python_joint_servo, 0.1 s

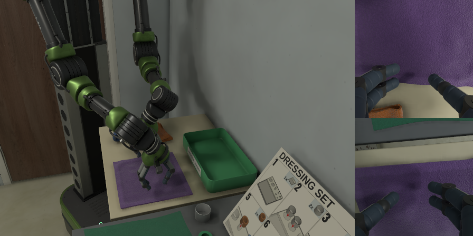R joints -5 22 61 38 -66 109, 620 -115 871, 0 0 -100, -42 -91 0, 42, tips 0 -30 146, 12 29 147, -12 29 147. L joints -25 13 74 40 -87 88, 466 -40 872, 0 0 -100, -42 -91 0, 41, tips 0 30 145, 12 -29 147, -12 -29 147. Torso joints 767. Base. Camera 1216 -578 1564, -63 59 -50, 67 74 2
right.servo_j([-0.081, 0.379, 1.069, 0.663, -1.148, 1.896])
right.gripper.move(0.042)
right.move_thumb(0.000, -0.030, 0.146)
right.move_index(0.012, 0.029, 0.147)
right.move_middle(-0.012, 0.029, 0.147)
left.servo_j([-0.442, 0.221, 1.296, 0.702, -1.525, 1.544])
left.gripper.move(0.041)
left.move_thumb(0.000, 0.030, 0.145)
left.move_index(0.012, -0.029, 0.147)
left.move_middle(-0.012, -0.029, 0.147)
torso.move(0.767)
base.move(0.000, 0.000, 0.000)

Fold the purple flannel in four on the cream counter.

right.servo_j([-0.078, 0.420, 0.905, 0.705, -1.062, 1.798])
left.servo_j([-0.447, 0.235, 1.179, 0.708, -1.436, 1.488])
left.gripper.move(0.042)
left.move_middle(-0.012, -0.028, 0.147)
